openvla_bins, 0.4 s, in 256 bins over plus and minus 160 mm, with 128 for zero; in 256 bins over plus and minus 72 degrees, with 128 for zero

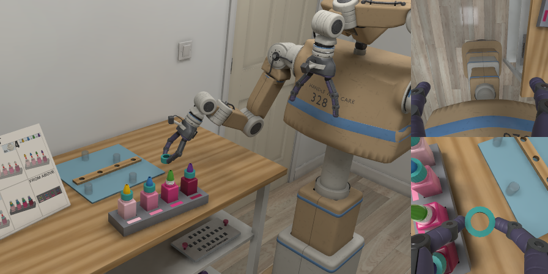R -135 69 1714, -57 80 18, -34 -43 83, 33, tips 0 -24 146, 0 25 146. L 316 -95 1400, -7 90 44, -71 -35 61, 126, tips 0 75 146, 0 -74 147. Base. Camera 973, 7 -90 -44

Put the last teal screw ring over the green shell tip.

160 134 82 130 108 118 36 128 128 128 128 128 128 128 128 128 128 128 128 255 128 128 128 128 128 128 128 128 128
